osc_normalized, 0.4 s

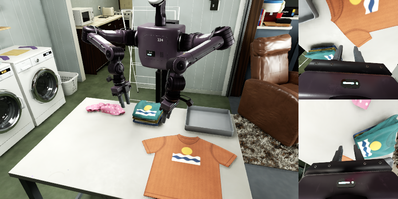R 498 -36 942, 3 21 -98, -99 16 1, 35. L 542 221 944, -3 -21 -98, 99 -16 1, 35. Base. Camera 1285 472 1513, -78 -36 -51, -41 91 -1

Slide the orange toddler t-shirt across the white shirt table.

[0.014, 0.004, -0.005, 0.000, 0.002, 0.000, 0.37, 0.010, 0.006, -0.007, 0.001, 0.002, 0.000, 0.37, 0.181, 0.171, 0.270]
